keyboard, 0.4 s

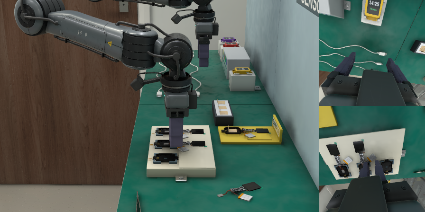R 32 470 1040, 0 100 0, 4 0 -100, 21. L 135 412 1536, 0 100 0, -3 0 -100, 94. Base. Camera 521, 0 35 94, 100 1 0

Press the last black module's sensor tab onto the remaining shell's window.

R> d59 r1 s70 q11
